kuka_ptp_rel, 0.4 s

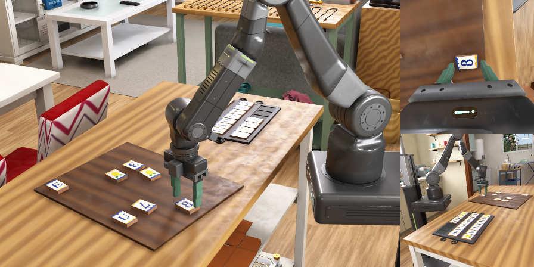R joints -24 44 98 0 38 -26, 494 118 42, 0 0 -100, -76 65 0, 64. Torso joints 456. Camera 353 1395 834, 7 -90 -43, -100 -7 -2

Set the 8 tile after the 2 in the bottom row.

PTP_REL {A1 0.09, A2 1.34, A3 0.12, A4 0.00, A5 -1.46, A6 -0.09}
GRIP(63.1)
